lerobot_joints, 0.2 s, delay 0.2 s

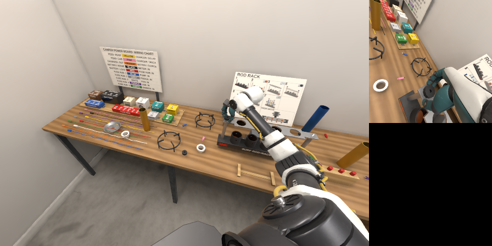R joints 17 54 91 46 -72 13, 489 -545 253, -1 -1 -100, 98 -21 -1, 37, tips 15 21 125, 24 72 125, 6 73 125, -10 40 64, -22 39 58. Torso joints 454. Base. Head -28 42. Camera 64 -46 763, 66 -35 -67, -47 -88 0
{"j1.pos": 16.6, "j2.pos": 54.3, "j3.pos": 91.0, "j4.pos": 45.8, "j5.pos": -71.9, "j6.pos": 13.1, "grip.pos": 38, "thumb_x.pos": 14.5, "thumb_y.pos": 20.8, "thumb_z.pos": 124.6, "index_x.pos": 24.2, "index_y.pos": 72.2, "index_z.pos": 125.4, "middle_x.pos": 6.5, "middle_y.pos": 72.7, "middle_z.pos": 125.3, "ring_x.pos": -10.2, "ring_y.pos": 40.0, "ring_z.pos": 64.2, "little_x.pos": -21.7, "little_y.pos": 39.0, "little_z.pos": 57.8, "t1.pos": 454.1, "forward.pos": 0.0, "left.pos": 0.0, "turn_left.pos": 0.0, "pan.pos": -27.9, "tilt.pos": 42.0}

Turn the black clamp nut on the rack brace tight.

{"j1.pos": 30.3, "j2.pos": 54.1, "j3.pos": 72.6, "j4.pos": 71.7, "j5.pos": -81.1, "j6.pos": -39.8, "grip.pos": 38, "thumb_x.pos": 14.4, "thumb_y.pos": 20.8, "thumb_z.pos": 124.6, "index_x.pos": 24.1, "index_y.pos": 71.8, "index_z.pos": 125.3, "middle_x.pos": 6.5, "middle_y.pos": 72.7, "middle_z.pos": 125.3, "ring_x.pos": -10.2, "ring_y.pos": 40.2, "ring_z.pos": 65.5, "little_x.pos": -21.5, "little_y.pos": 39.3, "little_z.pos": 59.1, "t1.pos": 454.1, "forward.pos": 0.1, "left.pos": 0.0, "turn_left.pos": 0.0, "pan.pos": -27.9, "tilt.pos": 42.0}
